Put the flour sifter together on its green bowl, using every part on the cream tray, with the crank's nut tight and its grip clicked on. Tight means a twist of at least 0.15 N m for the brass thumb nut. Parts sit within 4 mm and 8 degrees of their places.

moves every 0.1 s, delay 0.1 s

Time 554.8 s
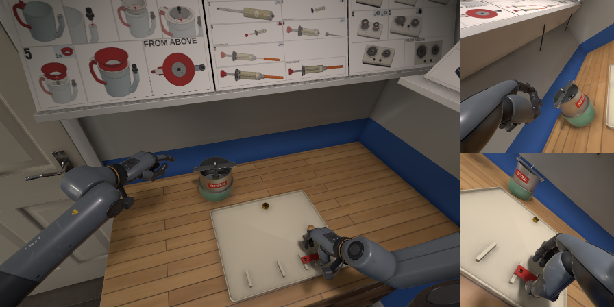C541 R567672323500600500474500597038t517519624i526574625m506574625r487540566e618549275 L445623362519590539459543420000t535423594i529390621m506460565r487463560e394598238

R504508498t500501500i500498500m500499500e497508508
R506516498500499500500t500503500i500496500m500496500
R504517499i500498500m500497499
R503515499t501511498i500495499m500494498r500500498
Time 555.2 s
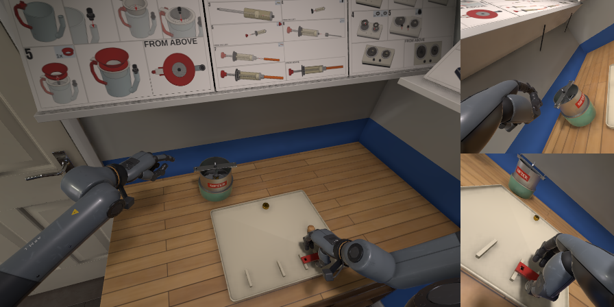C541 R568675324500600500473500596036t517520624i526573625m506573625r487540566e617551277 L445623362519590539459543420000t535423594i529390621m506460565r487463560e395598238

Rt500501500i500499500m500499500r500500501
R501503498t500506499i500495499m500496499r500500499
Rt499497501i500500501m500501501r500500501
Rt500504499i500497499m500498499
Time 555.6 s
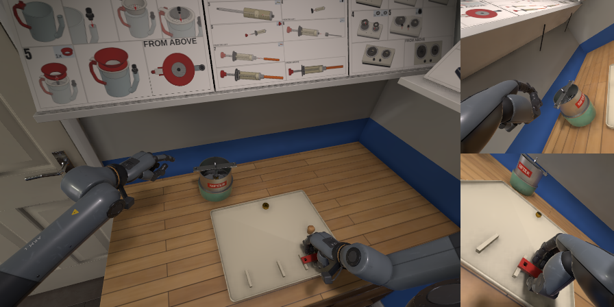C541 R569679323500600500473500596027t517526623i526569625m506569624r487540566e617555278 L445623362519590539459543420000t535423594i529390621m506460565r487463560e394598238

Rt500499501i500499501m500499501r500500501
Rt500503500i500495500m500496500
Rt500502501
Rt500504500i499494500m500495500
Rt500504500i499494500m500495500
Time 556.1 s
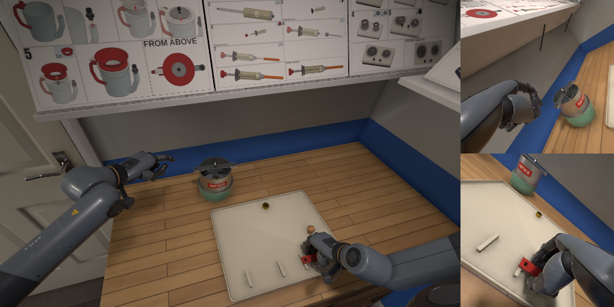C541 R569679323500600500473500596021t517528623i525565625m506565624r487540567e617555278 L445623362519590539459543420000t535423594i529390621m506460565r487463560e394598238

Rt500502500i499494500
Rt500506499i500496499m500498499
Rt502517495i499493497m500495497r500500497
Rt503526490i499489495m500491495
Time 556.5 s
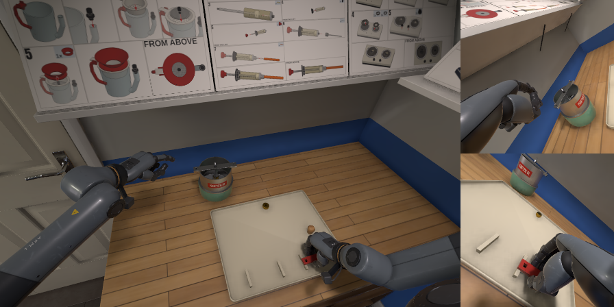C541 R569679323500600500473500596017t517528624i525561625m506562625r487540567e617555278 L445623362519590539459543420000t535423594i529390621m506460565r487463560e394598238

Rt503526490i499488495m500490495r500500497
Rt503525490i499486495m500488495r500500497
R501501499t503524491i499485495r500500497
Rr500500497
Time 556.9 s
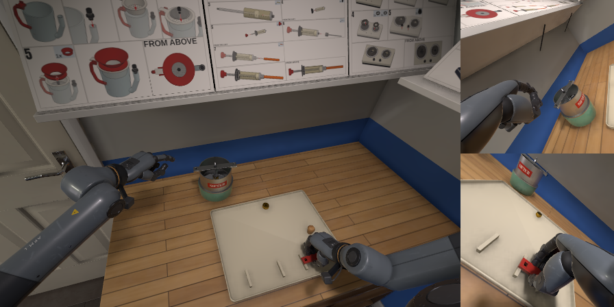C541 R569679323500600500473500596014t517532623i525562625m506563624r487540563e617555278 L445623362519590539459543420000t535423594i529390621m506460565r487463560e394598238

Rr500500497
hold
Rr500501497
hold
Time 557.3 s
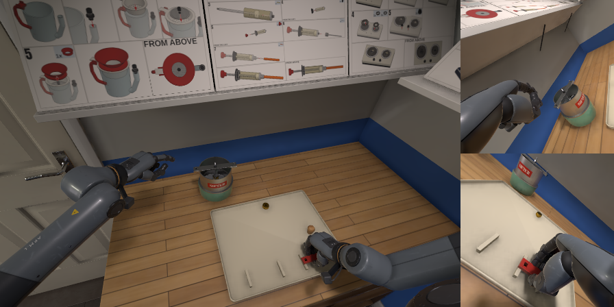C541 R569679323500600500473500596014t517531623i525562625m506562624r487540560e617555278 L445623362519590539459543420000t535423594i529390621m506460565r487463560e394598238

hold
R502502499r500501499
hold
hold
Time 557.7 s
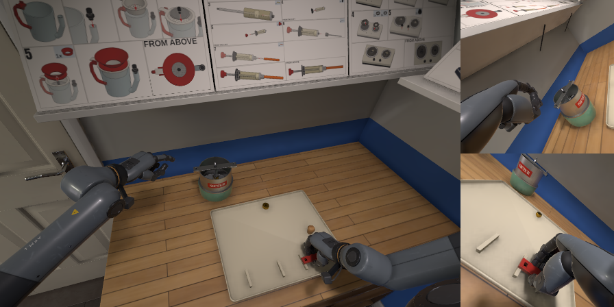C541 R569679324500600500473500596014t517531623i525562625m506562624r487541557e617555278 L445623362519590539459543420000t535423594i529390621m506460565r487463560e394598238

R501493499
R500484500
R494477505500501501500
R487474511500502500500
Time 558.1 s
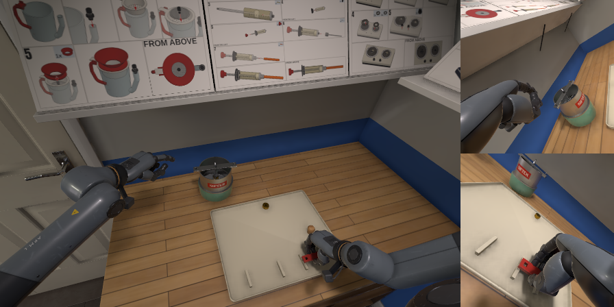C541 R568676324500600500473500596014t517531623i525562625m506562624r487542557e617552277 L445623362519590539459543420000t535423594i529390621m506460565r487463560e394598238

R479475520500503500500
R473479527500503500500
R469480531500504500500
R468480531500504500500
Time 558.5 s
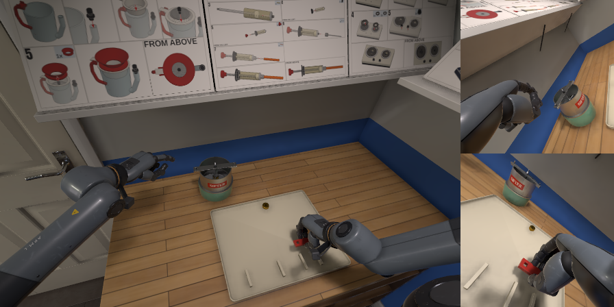C541 R560665333500600500477500597014t517531623i525562625m506562624r487542557e616548278 L445623363519590539459543420000t535423594i529390621m506460565r487463560e394598239

R468480530501504500500e487510525
R468481530501505500500e484509529
R467481531500505500500
R467481531500504499500
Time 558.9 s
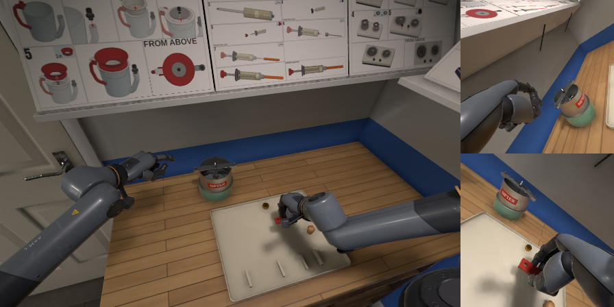C541 R545656348499600500484500599014t517531623i525562625m506562624r487542557e612550286 L445623362519590539459543420000t535423594i529390621m506460565r487463560e394598238

R468482531500504499500
R467482532501505500500
R467483532501505500500
R467484532500504500500
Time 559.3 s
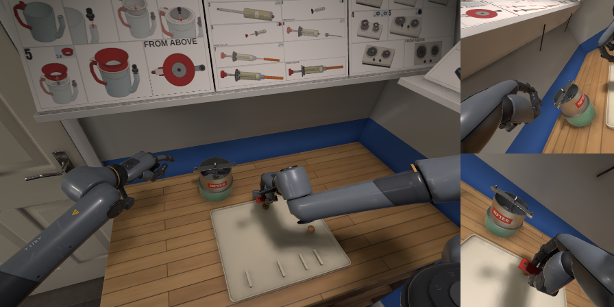C541 R530648362500600500491500600014t517531623i525562625m506562624r487542557e604554297 L445624362519590539459543420000t535423594i529390621m506460565r487463560e395598238

R466485533500504500500e463508531
R466487533501505500500e459508530
R466487533501505500500e456509528
R465488533501504500500e454509525
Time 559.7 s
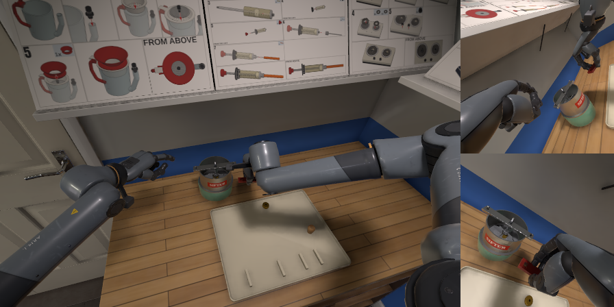C541 R517641376500600499497501600014t517531623i525562625m506562624r487542557e591556309 L445623362519590539459543420000t535423594i529390621m506460565r487463560e394598238

R467491531501504500500e451511523
R469492530501504500500
R473497526501504500500
R479502520501503500500
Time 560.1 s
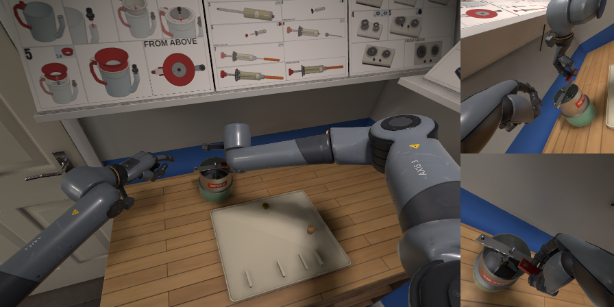C541 R500636393500600500504500600014t517531623i525562625m506562624r487542557e574559317 L445624362519590539459543420000t535423594i529390621m506460565r487463560e395598238

R486506513501502500500
R494509506
R499508501
hold
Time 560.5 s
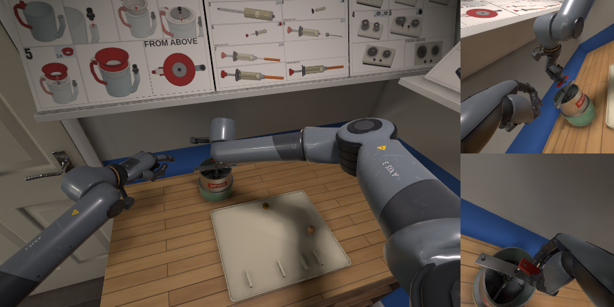C541 R493639400501600500507500600014t517531623i525562625m506562624r487542557e563563320 L445624362519590539459543419000t535423594i529390621m506460565r487463560e395598238

hold
hold
hold
hold
R501499497
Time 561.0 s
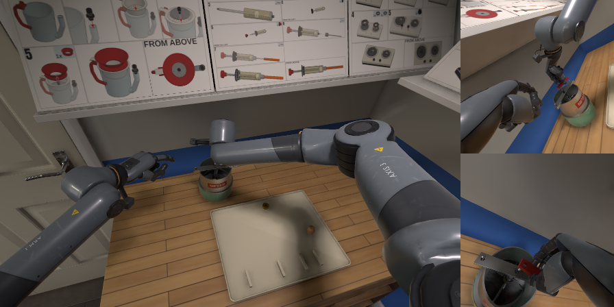C541 R493639400500600500507500600014t517531623i525562625m506562624r487542557e563563320 L445624362519590539459543420000t535423594i529390621m506460565r487463560e395598238

hold
hold
hold
R501501498500501500500
R501504498
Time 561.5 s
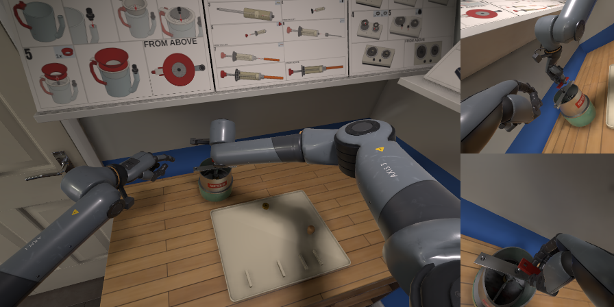C541 R493639400500600500507500600014t517531623i525562625m506562624r487542557e563563320 L445624362519590539459543420000t535423594i529390621m506460565r487463560e394598238

R501506498501501501500
R502506498
R502506497
R501506497
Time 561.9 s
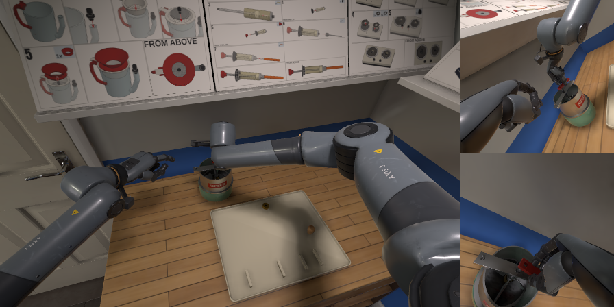C541 R493641400499600501509499600014t517531623i525562625m506562624r487542557e563564319 L445624362519590539459543420000t535423594i529390621m506460565r487463560e395598238

R501506498
R501505498
R501505498
R501506498
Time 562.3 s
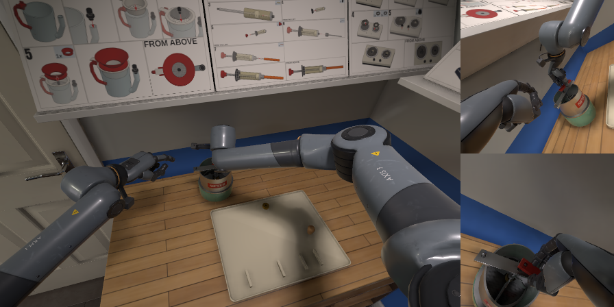C541 R493644400499600501509499600014t517531623i525562625m506562624r487542557e563566319 L445624362519590539459543420000t535423594i529390621m506460565r487463560e395598238

R501506497
R501506497
R501505498e486504501
R501503498
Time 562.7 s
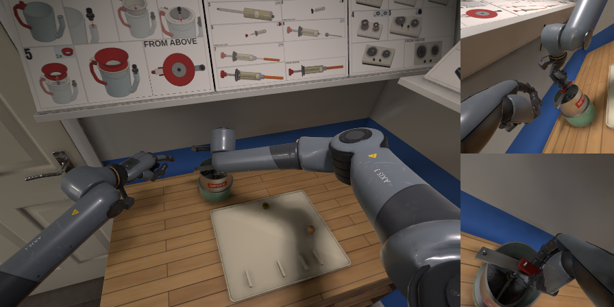C541 R493646400499600501509499600014t517531623i525562625m506562624r487542557e562567319 L445624362519590539459543420000t535423594i529390621m506460565r487463560e394598238

hold
hold
R501500498500501500500t503516495i499490497m500492497r500501500
Rt501504499i500498499m500498499r500501500
Rt500499500i500501500m500501500r500499500
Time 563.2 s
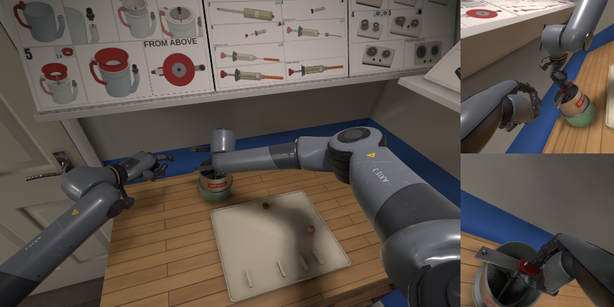C541 R493647400499600501509499600014t517531623i525562625m506562624r486542557e561567319 L445624362519590539459543420000t535423594i529390621m506460565r487463560e394598238

Rt499499500i500502500m500502500r500499500
Rt500499500i500502500m500502500
Rt500498500i500502500m500502500
Rt500495500i501506500m500505500r500500502
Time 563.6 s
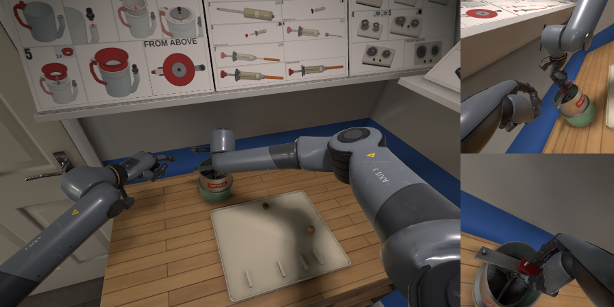C541 R493647400500600501509499600019t517529623i525564625m506565624r487542557e561567319 L445624362519590539459543420000t535423594i529390621m506460565r487463560e395598238

Ri500505500r500499505
Rt500497500m500503500r500498506
Rr500499506
Rr500500505
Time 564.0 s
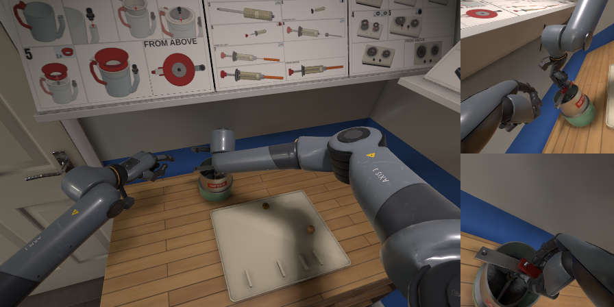C541 R493647400499600501509499600028t517525623i526569625m506569624r487541561e561567319 L445624362519590539459543420000t535423594i529390621m506460565r487463560e394598238

hold
R501497497t500499500m500501500r500500502
R501489497
R502481497t500497500i500502499m500503500
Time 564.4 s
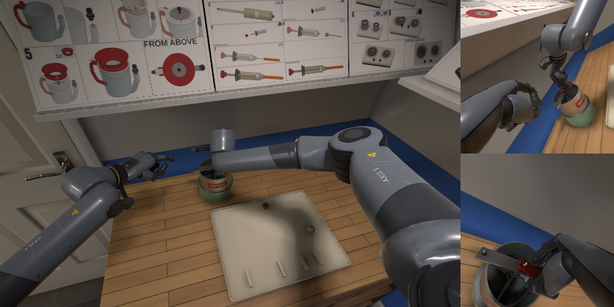C541 R493646400499600501509499600029t517524623i526570625m506570624r487540566e561567319 L445624362519590539459543420000t535423594i529390621m506460565r487463560e395598238

R506475495500502500500
R512475492500505500500t500497500i500503500m500503500
R522483487500510500500e507491500
R531495482499515499500t500498500i500502500m500502500
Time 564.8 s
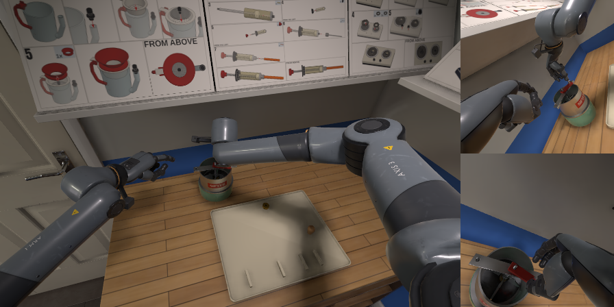C541 R495636399499600502513498599034t517522623i526571624m506572624r487540566e566562319 L445624362519590539459543420000t535423594i529390621m506460565r487463560e395598238

R535505480499517499500m500501500
R535512480499517500500i500501500m500501500
R535519480499517500500i500501500
R534524480499516500500t500499500
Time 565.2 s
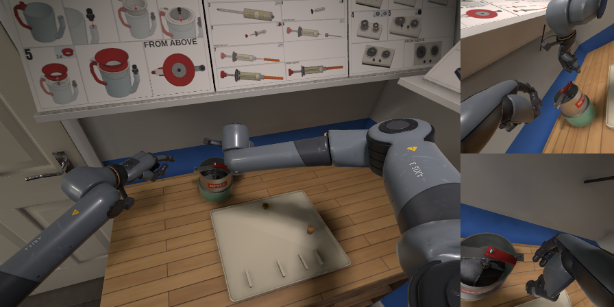C541 R511638390499600501540499592037t517520623i526574624m506574624r487540566e576560316 L445624362519590539459543420000t535423594i529390621m506460565r487463560e394598238

R534527480499516499500
R535529481499517499500e502512497 L502502499
R533532481499516500500e500512498 L505506504
R531534482499515500500i500501500 L508511509
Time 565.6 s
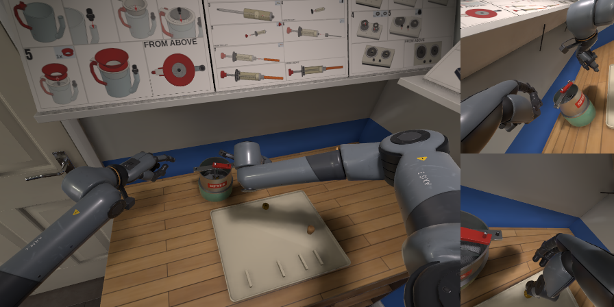C541 R526650382500600501561500579038t516519623i526574624m506574624r487540566e582564313 L446624363519590539459543420000t535423594i529390621m506460565r487463560e395598238

R525536486500512500500 L511515513
R519538489500509500500 L513517516
R512534493500506499500 L513518517
R507528495500503499500 L512518516
